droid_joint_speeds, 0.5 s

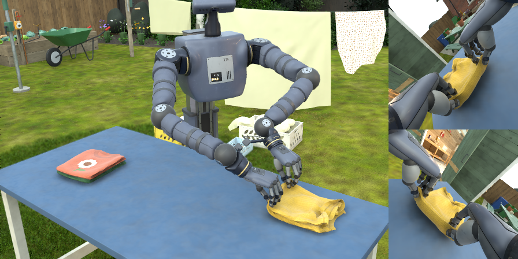R joints 63 26 -71 51 105 -39 -48, 709 -118 53, 12 22 -97, 62 75 25, 3, tips 17 36 124, 22 54 127, 9 54 126, -12 48 122, -27 49 109. L joints 80 8 -110 78 30 -70 100, 639 -5 52, 22 7 -97, -97 -11 -22, 2, tips 16 -37 124, 21 -55 127, 1 -53 126, -12 -48 122, -28 -49 109. Torso joints 707. Base. Camera 1762 -827 785, -86 36 -35, 40 91 -4

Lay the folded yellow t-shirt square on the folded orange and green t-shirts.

[0.14, 0.20, -0.07, 0.37, -0.15, -0.07, 0.39, 1.00, 0.000, 0.000, 0.000, 0.000, 0.000, 0.000, 0.000, 0.000, 0.000, 0.000, 0.000, 0.000, 0.000, 0.000, 0.000, 0.17, 0.06, 0.09, 0.22, 0.18, -0.16, -0.07, 1.00, 0.000, 0.000, 0.000, 0.000, 0.003, -0.001, 0.000, 0.000, 0.000, 0.000, 0.000, 0.000, 0.000, 0.000, 0.000, 0.000, 0.000, 0.000, 0.000]
